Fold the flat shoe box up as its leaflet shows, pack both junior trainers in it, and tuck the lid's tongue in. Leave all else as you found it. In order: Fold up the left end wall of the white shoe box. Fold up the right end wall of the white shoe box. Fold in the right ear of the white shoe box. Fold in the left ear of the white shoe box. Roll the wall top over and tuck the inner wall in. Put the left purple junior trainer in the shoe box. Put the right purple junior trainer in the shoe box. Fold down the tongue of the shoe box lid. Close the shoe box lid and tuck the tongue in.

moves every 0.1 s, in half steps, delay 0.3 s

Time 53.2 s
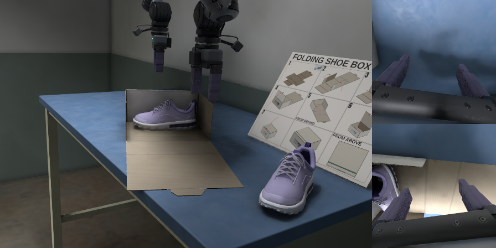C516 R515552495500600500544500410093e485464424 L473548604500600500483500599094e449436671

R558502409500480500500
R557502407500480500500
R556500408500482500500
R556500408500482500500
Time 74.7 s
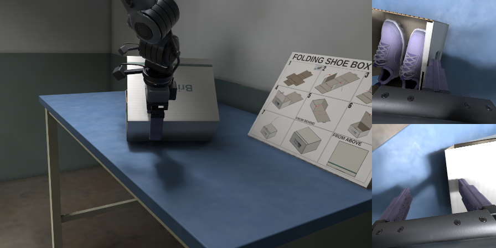C516 R481566470493591541484458590093e443444423 L469562552505594467484534593000e439461641

R484478595513500502500
R484476587
R487476572496500499500
R490482555489500498500
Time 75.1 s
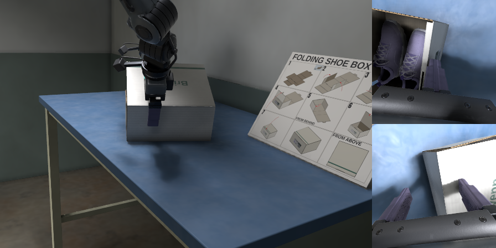C516 R478561488491584554486445583093e441446427 L469562552505594467484534593000e439461641

R490488545487500498500 L503498504
R495494525 L514488520508498500500
R500498508498500498500 L530478537519498502500
L542474539523498504500
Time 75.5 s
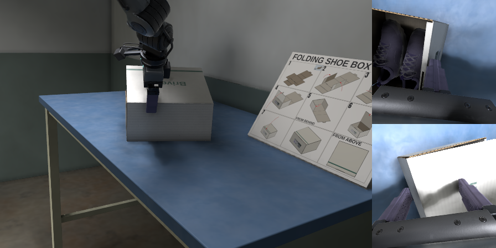C516 R475556505491585552485447583093e436448433 L469562552505594467484534593000e439461641

L545476534521500504500
L528486519513500504500
L509496506
hold
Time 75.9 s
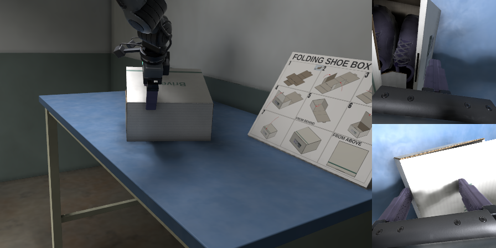C516 R475555508492587549485450585093e434447436 L476557559504598479483521596000e440460642

hold
R500504500492500500500 L509508492
R500508500483500497500 L515512483
R500508502483500495500 L514508477
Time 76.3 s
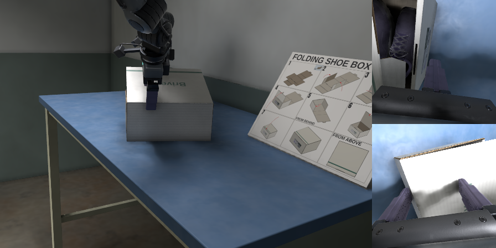C516 R475555508492586549485450585093e434447436 L478556561503598483482517597000e441461642

R500506500483500497500 L506504477
R500504500487500498500 L504502479
R500504500492500500500 L503500485
R500504500494500499500 L500500492
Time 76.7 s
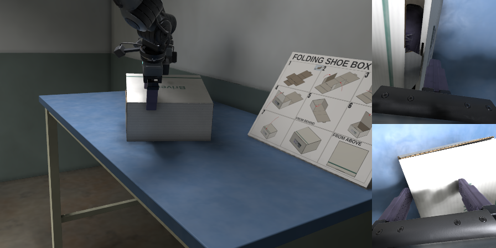C516 R475557508493591540484460590093e432447438 L481558557503598483482517597000e442464639

R502504500493500497500
R500504500493500497500 L500500498
R500502502494500499500
L502500498
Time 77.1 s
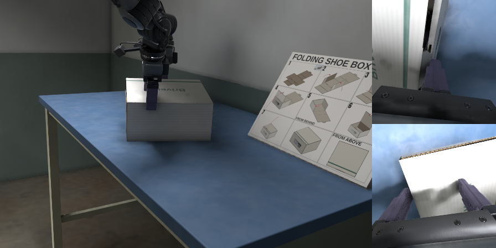C516 R475558508494594534483465592093e431448440 L481558554503598483482517597000e443466636

R502502500496500499500 L501500496
hold
L501500496
R500502500498500500500 L501500496
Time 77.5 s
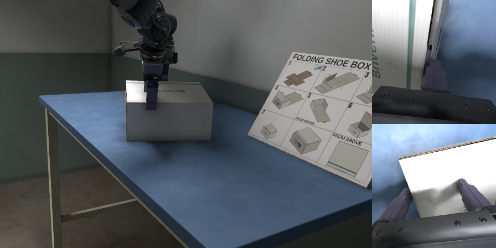C516 R475558508495595530483469594094e430448441 L481558554503598483482517597000e443466636

R500502500496500499500 L501500496
R500502500494500499500 L499500504
R500504498494500499500 L498498511
hold
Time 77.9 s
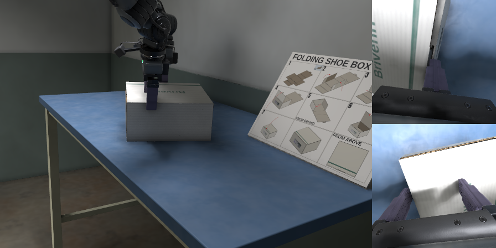C516 R475558508495596528483471594093e430448442 L481558553503599483482517597000e443467635

L499500504
R500500500
hold
hold
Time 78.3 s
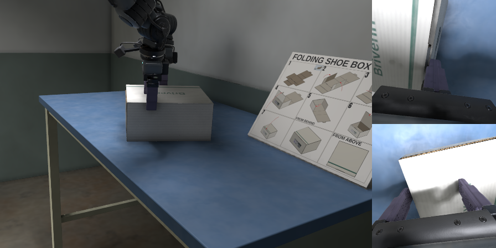C516 R475559508495597526483474595093e430448442 L481558554503598483482517597000e443466636

hold
R500502502494500499500 L498498511e505496513
R500506502487500496500 L496496521
R500506502487500496500 L495496529
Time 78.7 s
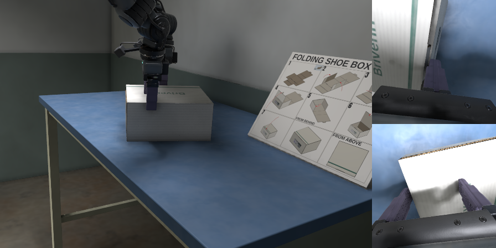C516 R475559508495597525483474595093e430448443 L481558554503598483482517597000e443466636

R500504498489500498500 L495498525
R499504496492500500500 L499500515
hold
hold
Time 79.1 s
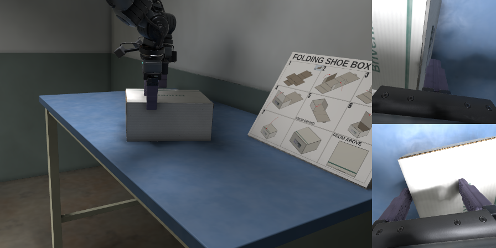C516 R475559508497598518482482597094e430449444 L480557559503598483482517597000e443464640

hold
R506478466494500499500 L496488521504500501540
R511454439487500498500e510470445 L492476542511500502540
R512450426487500498500e538468413 L489472549511500502540
R515460422489500498500e563468396 L489472551511500502540
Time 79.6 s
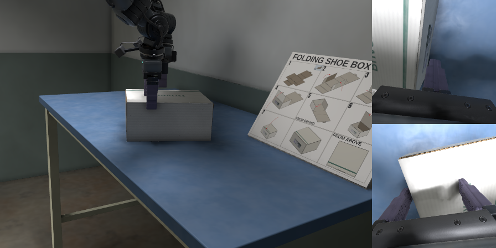C516 R475560508497599517482483597094e430450445 L480557560503598483482517597000e442463641

R518470415489500498500e579464393 L492472553513500502540
R516476413491500498500e589458401 L491474551513500502540
R515482422491500498500e586458416 L492478544511500502540
R512486435494500499500e579462436 L493482538509500502540
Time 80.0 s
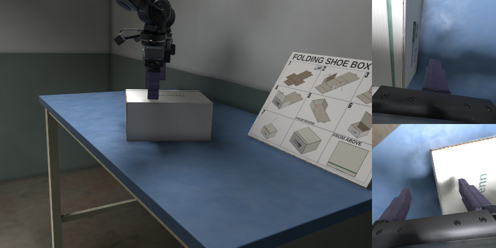C516 R478550493499600508482492598093e437443427 L478551571501600490482510598000e443458649

R509490451496500501500e566470453 L495486529506500501540
R505492464496500501500e551478468 L496490519504500501540
R502496481e528488484 L498494511502500500540
L499498504502500500539
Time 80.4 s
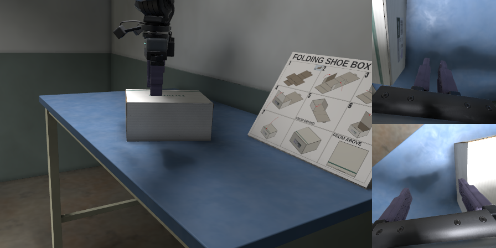C516 R481545476500600502483498598093e456434409 L477546581500600498482502598026e446454655

R500500500
L502502500500500500500
hold
hold
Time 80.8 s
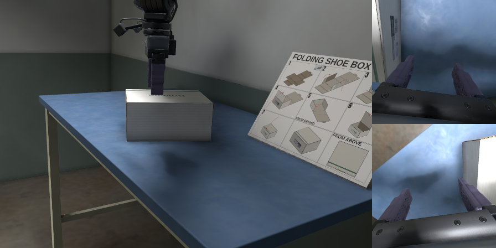C516 R482544471500600500483500598093e463431404 L476544583500600500482500598076e447453657

hold
hold
hold
hold
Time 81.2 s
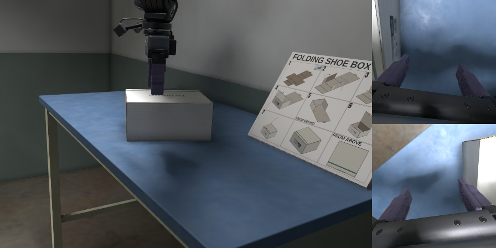C516 R482544471500600500483500598093e463431404 L476544583500600500482500598094e447453657

hold
hold
hold
hold
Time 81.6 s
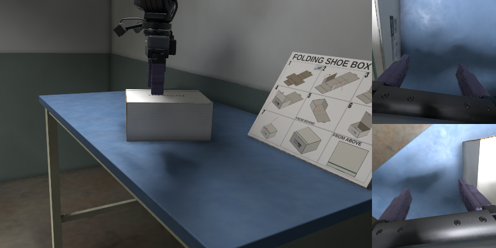C516 R482544471500600500483500598093e463431404 L476544583500600500482500598094e447453657

hold
hold
hold
hold
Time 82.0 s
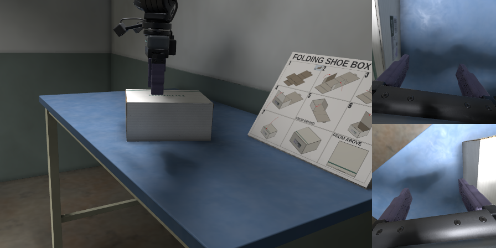C516 R482544471500600500483500598093e463431404 L476544583500600500482500598094e447453657

done
